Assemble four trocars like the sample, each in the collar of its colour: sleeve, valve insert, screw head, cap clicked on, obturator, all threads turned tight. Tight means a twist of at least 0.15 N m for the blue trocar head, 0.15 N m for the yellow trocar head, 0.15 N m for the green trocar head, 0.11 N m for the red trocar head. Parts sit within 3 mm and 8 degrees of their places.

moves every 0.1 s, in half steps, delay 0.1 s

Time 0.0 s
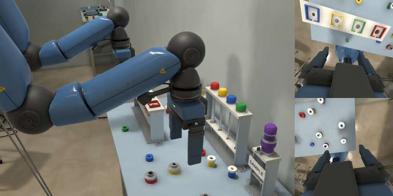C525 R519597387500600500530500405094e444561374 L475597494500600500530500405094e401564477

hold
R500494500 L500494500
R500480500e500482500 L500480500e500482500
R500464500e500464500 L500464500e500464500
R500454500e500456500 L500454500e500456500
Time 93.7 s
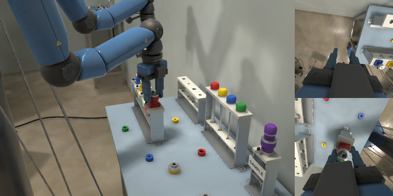C525 R502605473500600500441500420045e446554418 L498591584500600499518500402040e437547535

R500500500500384500500
R500498500500384500500
R500498500500382500500
R500500500499382498500
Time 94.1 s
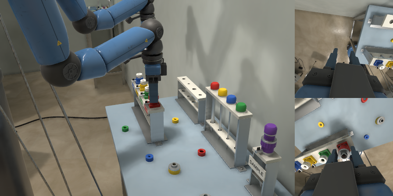C525 R502605474499600500525500403045e446554418 L498591584500600499518500402040e437547535

R500500500499384498500
R500500500500384500500
R500500500498382501500
R500498500500382500500
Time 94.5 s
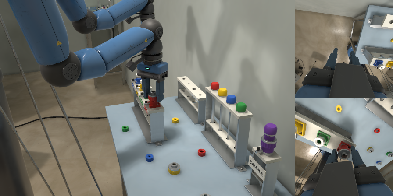C525 R502605474500600499591500459045e446554418 L498591584500600499518500402040e437547535

R500498500500384500500
R499500498500384500500
R500500500500382500500
R500500500500382500500
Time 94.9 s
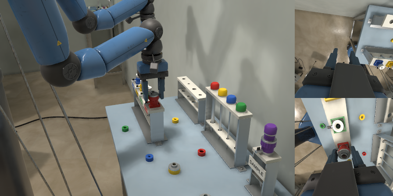C525 R502605474500600500589500545045e446554418 L498591584500600499518500402040e437547535

R500500500499384498500
R500500500500384500500
R500498500500382500500
R500498500500382500487
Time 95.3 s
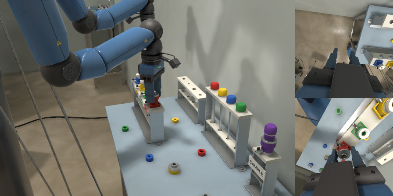C525 R502605474500600500521500598045e446554418 L498591584500600499518500402040e437547535

R497500499500382500500
R499500498500392500500
R500500500500432500500
R500500500500484500500
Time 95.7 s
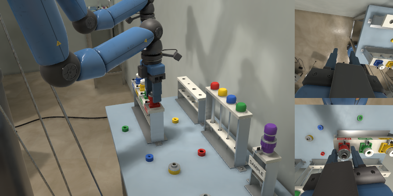C525 R502605474500600500450500586045e445554418 L498591584500600499518500402040e437547535

R500500500500546500500
R500500500500594500500
R500500500500614500500
R500500500500616500500
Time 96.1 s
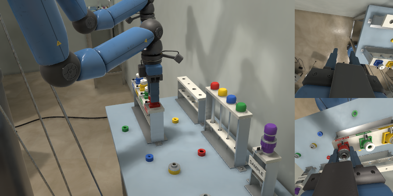C525 R502605474500600500505500600036e445554418 L498591584500600499518500402040e437547535

R500500500500618500500
R500500500500618500494
R500500500500618500500
R500500500500616500500
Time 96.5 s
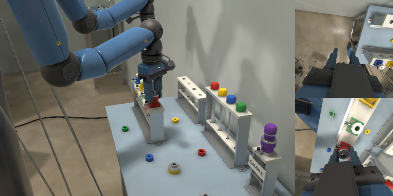C525 R502605473500600500581500559036e446554418 L498591584500600499518500402040e437547535

R500500500500616500500
R500500500500618500500
R500500500500618500500
R500500500500618500500
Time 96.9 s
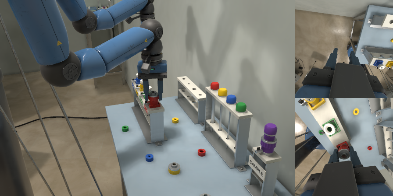C525 R502605473500600499597500474036e446554418 L498591584500600499518500402040e437547535

R500500500500618500500
R500500500500616500500
R500500500500616500500
R500500500500618500500
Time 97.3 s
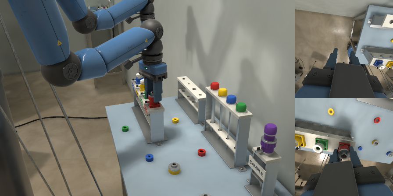C525 R502605473499600499541500409036e446554418 L498591584500600499518500402040e437547535

R500500500500618500500
R500500500500618500500
R500500500500618500500
R500500500500618500500
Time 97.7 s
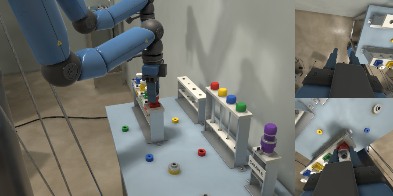C525 R502605474499600500454499411036e446554418 L498591584500600499518500402040e437547535

R500500500500616500500
R500500500500616500500
R500500500500618500500
R500500500500618500500
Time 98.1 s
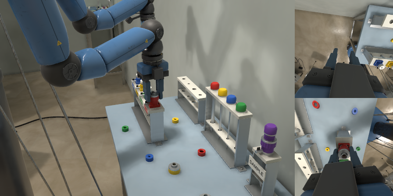C525 R502605474499600500402499480036e446554418 L498591584500600499518500402040e437547535

R500500500500618500500
R500498500500610500500
R500498500500568500500
hold
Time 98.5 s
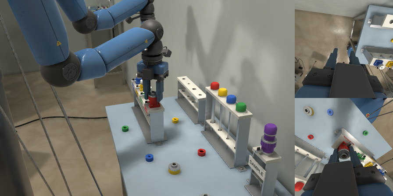C525 R502605474500600501414499551036e446554418 L498591584500600499518500402040e437547535

hold
hold
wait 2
R498498501
hold
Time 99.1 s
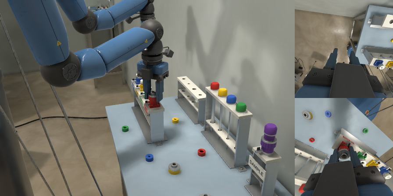C525 R502605474500600501414499552036e446554418 L498591584500600499518500402040e437547535

hold
R500498500500502500510
R500498500500504500509
hold
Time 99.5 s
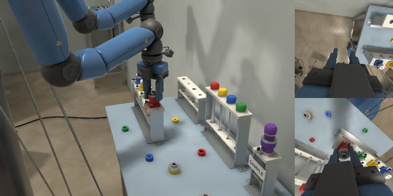C525 R502605474500600500415500553040e446554418 L498591584500600499518500402040e437547535

R498500501500490500500
R499500498500450500500
R499500498500408500500
R500500500500390500500
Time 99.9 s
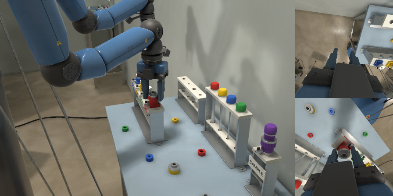C525 R502605474500600500402500519045e446554418 L498591584500600499518500402040e437547535

R500500500500386500500
R500500500500386500500
R500500500500386500500
R500498500500386500500
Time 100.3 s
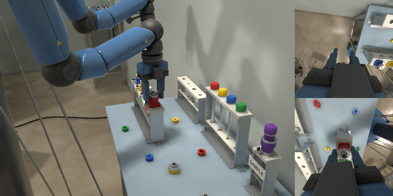C525 R502605474499600500422500437045e446554418 L498591584500600499518500402040e437547535

R499498498500386500500
R500500500500386500500
R500500500500386500487
R500500500500386500500
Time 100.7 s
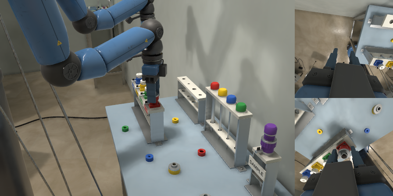C525 R502605474500600500497500400045e446554418 L498591584500600499518500402040e437547535

R499500498500394500500
R499500498500434500500
R500498500500486500500
R500498500500546500500
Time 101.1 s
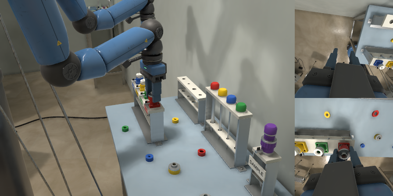C525 R502605473500600500544500410036e446554418 L498591584500600499518500402040e437547535

R500498500500590500500
R498500501500610500494
R500500500500614500500
R500498500500614500500
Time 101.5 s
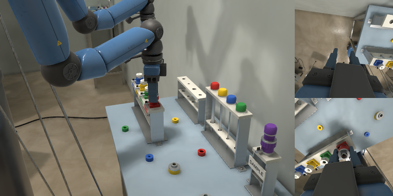C525 R502605474499600500470500405036e446554418 L498591584500600499518500402040e437547535

R500498500500614500500
R500498500500614500500
R500500500500614500500
R500500500500614500500
